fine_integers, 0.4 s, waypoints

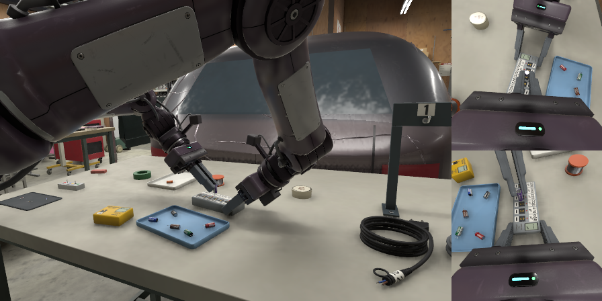R 585 -283 19, 19 72 -67, 97 -25 0, 55. L 592 -218 60, -3 -70 -71, -100 5 0, 9. Camera -19 -510 275, 91 37 -19, 37 -93 -3
58525,-28279,1936,-19708,-15219,-8836,5468,59209,-21793,5981,17147,-18073,7047,850

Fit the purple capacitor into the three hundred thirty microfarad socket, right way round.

58510,-28282,1817,-19719,-15193,-8800,4464,59191,-21826,5591,17095,-18105,7011,0
